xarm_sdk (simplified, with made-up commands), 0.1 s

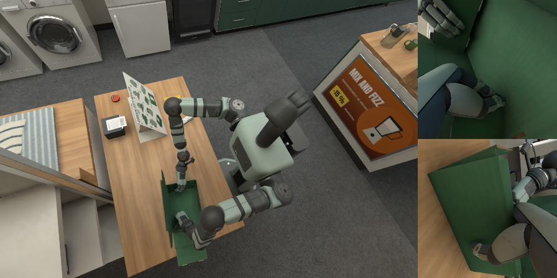R 439 -36 38, 46 10 -88, 6 99 14, 23, tips 13 27 103, 18 64 105, 3 61 105, -11 60 102. L 490 145 18, 36 7 -93, -4 100 6, 0, tips 21 -32 105, 18 -40 105, 4 -35 100, -10 -38 100. Base. Camera 452 197 1197, -23 -35 -91, -93 36 9
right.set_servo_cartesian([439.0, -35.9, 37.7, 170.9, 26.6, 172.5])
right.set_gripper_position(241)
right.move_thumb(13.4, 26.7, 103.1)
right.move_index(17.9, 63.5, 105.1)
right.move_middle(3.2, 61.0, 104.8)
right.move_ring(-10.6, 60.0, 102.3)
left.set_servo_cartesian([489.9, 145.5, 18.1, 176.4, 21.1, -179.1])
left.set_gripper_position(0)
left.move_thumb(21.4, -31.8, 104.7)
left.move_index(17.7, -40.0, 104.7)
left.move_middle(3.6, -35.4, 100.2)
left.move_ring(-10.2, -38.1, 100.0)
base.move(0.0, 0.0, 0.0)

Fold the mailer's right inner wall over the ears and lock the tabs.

right.set_servo_cartesian([439.5, -34.1, 38.4, 170.7, 26.6, 172.5])
right.set_gripper_position(66)
right.move_thumb(14.9, 46.3, 95.6)
right.move_index(16.8, 53.0, 103.1)
right.move_middle(3.2, 55.3, 103.4)
right.move_ring(-10.6, 58.2, 102.3)
left.set_servo_cartesian([489.3, 144.4, 16.5, 176.6, 20.9, -179.2])
left.move_thumb(15.6, -60.8, 90.4)
left.move_index(13.5, -14.5, 87.6)
left.move_middle(3.7, -35.1, 100.0)
left.move_ring(-10.2, -37.9, 99.9)
